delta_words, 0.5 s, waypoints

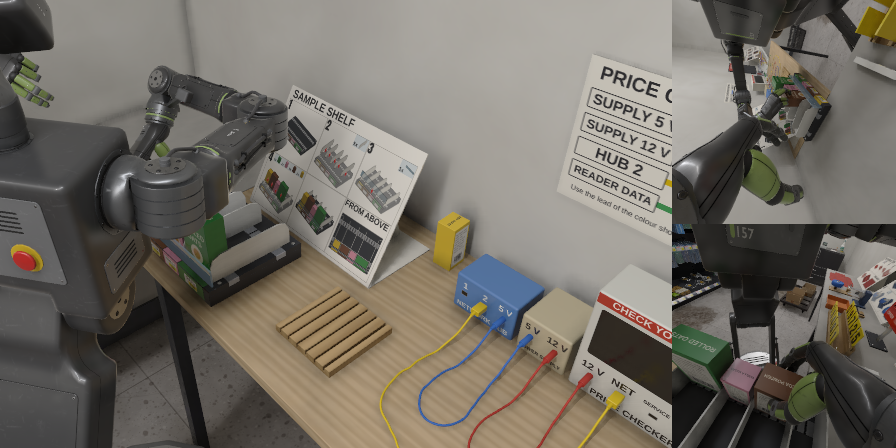R -364 734 1080, 29 91 -29, -74 2 -68, 42, tips 16 17 125, 24 74 126, 7 74 125, -10 43 56, -22 42 51. L -656 601 1262, 49 75 45, -68 1 73, 69, tips 15 -5 124, 24 -89 125, 6 -89 125, -10 -40 66, -22 -39 60. Base. Camera 887, 0 61 80, 100 0 0

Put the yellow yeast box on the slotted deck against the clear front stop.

R right 2 up 26 tipaway 0 open 23t500489500i500512500m500512500r500498506l501498505 L right 0t500501500i500500500m500500500r500500499l500500500 B500500500
